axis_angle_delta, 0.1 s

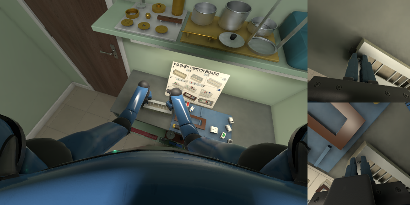R 498 -130 897, 0 0 -100, -57 82 0, 13. L 552 75 898, 0 0 -100, 11 -99 0, 11. Base. Camera 94 1 1752, 47 1 -88, 2 -100 0

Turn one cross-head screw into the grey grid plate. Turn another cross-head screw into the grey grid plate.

right position: 0.0 0.0 0.0; rotation: -0.02 -0.53 0.84 0.1; gripper: 2.3
left position: 0.0 0.0 -0.1; rotation: 0.55 0.46 0.70 0.1; gripper: 2.2
base: 0.0 0.0 0.0
